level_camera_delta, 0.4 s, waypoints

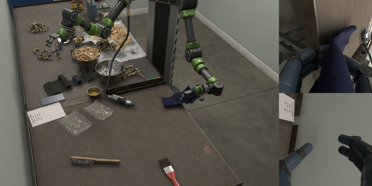R -521 931 1539, -56 39 -73, -24 -92 -31, 45, tips 0 -32 145, 12 31 146, -12 31 146. L 324 1261 1445, -77 63 -10, -63 -77 -9, 0, tips 0 19 146, 12 2 138, -12 2 138. Camera 1286, 2 64 77, 100 -2 0

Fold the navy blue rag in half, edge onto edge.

R500500500500500500501t500500500i500500500m500500500 L481498497503500473500t500497499i500503499m500502499
